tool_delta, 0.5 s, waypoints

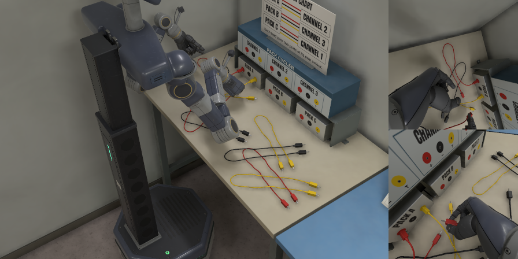R 113 1339 1684, 11 72 68, 75 39 -54, 2, tips 16 34 124, 17 57 125, 6 44 65, -10 41 58, -21 40 52. L -46 1237 1844, 83 43 -35, 15 -79 -60, 13, tips 15 -27 124, 15 -67 125, 6 -44 74, -10 -40 66, -21 -39 59. Base. Camera 2266, -4 69 72, 100 6 0

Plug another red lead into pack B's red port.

R529605502492516544498t501507498i501492498m500501498r499501499l500501499 L500500500500500500499t500500500i500501500m500500500r500500499l500500500 B500500500
